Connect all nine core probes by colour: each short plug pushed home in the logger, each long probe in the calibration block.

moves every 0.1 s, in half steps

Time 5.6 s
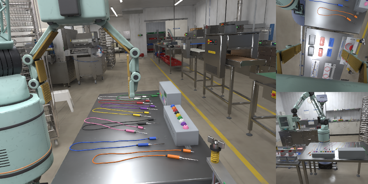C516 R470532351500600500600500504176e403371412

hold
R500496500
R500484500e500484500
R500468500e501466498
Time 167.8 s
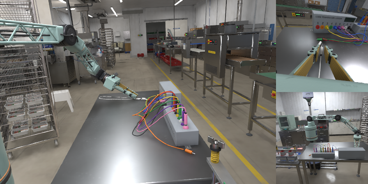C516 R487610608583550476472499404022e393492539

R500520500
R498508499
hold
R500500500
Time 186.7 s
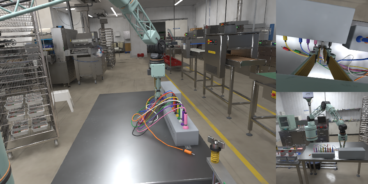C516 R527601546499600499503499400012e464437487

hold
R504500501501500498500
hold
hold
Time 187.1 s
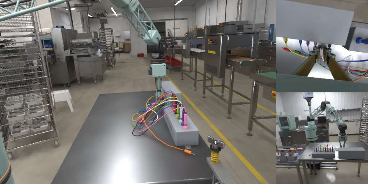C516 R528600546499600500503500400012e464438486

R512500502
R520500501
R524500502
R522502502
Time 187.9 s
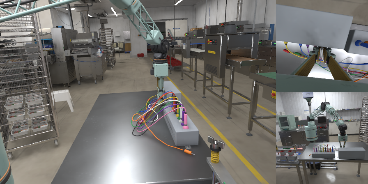C516 R531600546498600500503500400012e466440486

hold
R498500499
hold
hold
R498500499500500500510
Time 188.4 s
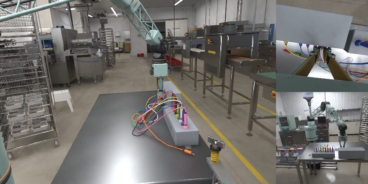C516 R531600546499600500503500400012e465439486

R498500499500500500506
hold
hold
hold
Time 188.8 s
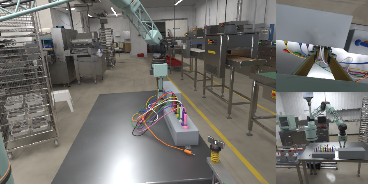C516 R531600546499600500503500400018e465439486

hold
R497488500
R496466499
R491456508500490500500
R481468523500474500500
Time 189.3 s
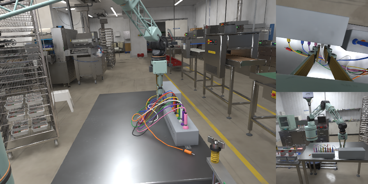C516 R530594547500600501506501400018e463434485

R475490531499466502500
R475500531497462500500
R477502528500462500500
R477506528500462500500
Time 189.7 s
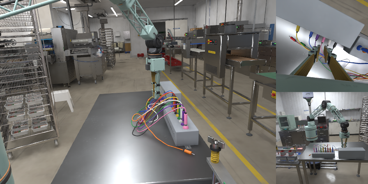C516 R524593553500600500533500406018e460434489

R477506528500462500500
R479506529500464500500
R479504526502464501500
R477504528502462501500
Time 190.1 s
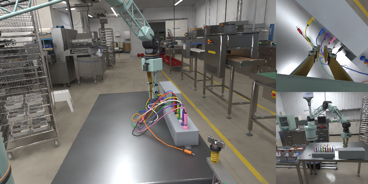C516 R520594559499600499559500419018e457436493

R479504529500462500500
R479504529501464498500
R479504526503464500500
R477504525502462501500
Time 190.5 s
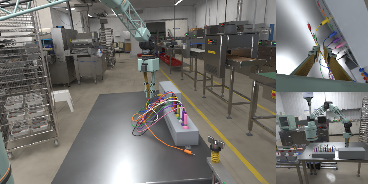C516 R515595566500600500579500439018e453437497

R479506529500462500500
R479508529500464500500
R479508526500464500500
R479508526500462500500
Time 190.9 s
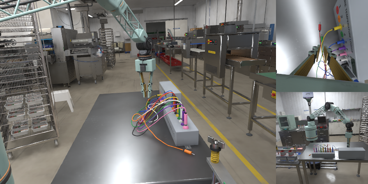C516 R510597572500600499593500464018e450440501

R477510528503464500500
R477510528503468500500
R483514525500474500500
R486520520500484500500
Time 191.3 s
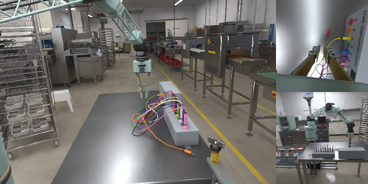C516 R506599577500600499599500488018e447443504

R491518511
R496508502503498500500
hold
hold
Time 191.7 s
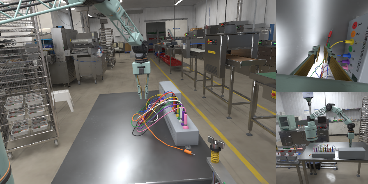C516 R504601579500600500600500492018e447444505

hold
R500512500499502502500
R503524500
R511532499500504500500
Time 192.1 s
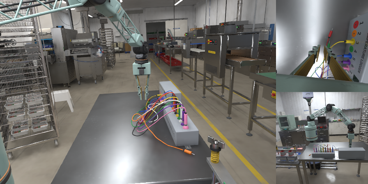C516 R505604579499600499600500491018e448447506

R517526498
R527514496501502498500
R534506497
R530500498
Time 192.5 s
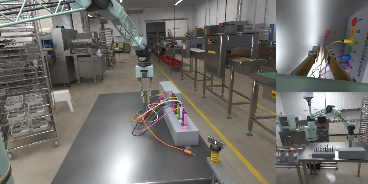C516 R510608578500600500599500489018e451452505

R520500498
hold
R503500500
hold
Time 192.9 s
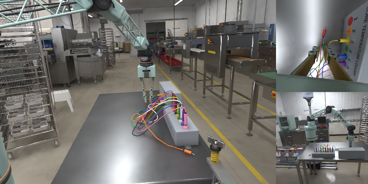C516 R513608578500600500599500489018e452454504

hold
hold
R505500497500494500500
R511502496500484500500
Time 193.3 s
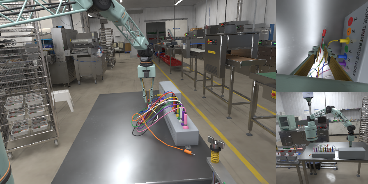C516 R513608578500600500600500490018e452454504

R512508494500476500500
R508514496500476500500
R504516498500484500500
R500514500
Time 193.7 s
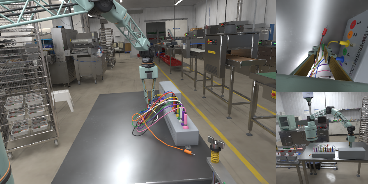C516 R515609577500600500600500506018e453456504

R497514500
hold
hold
hold
